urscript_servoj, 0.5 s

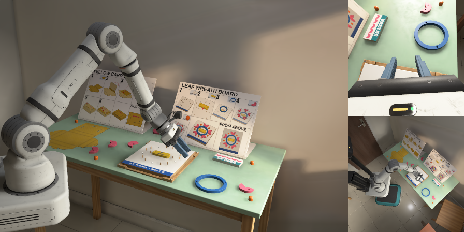R joints -26 41 110 89 -35 137, 646 142 859, 60 -35 -72, -49 -87 0, 44. Torso joints 482. Camera 175 -1041 1488, 31 89 -35, 95 -31 4
servoj([-0.4522, 0.7205, 1.9279, 1.5599, -0.6129, 2.3893])
rq_move(154)
set_torso([0.482])

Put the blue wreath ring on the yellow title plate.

servoj([-0.2358, 0.7699, 1.9022, 1.0867, -0.4442, 2.5323])
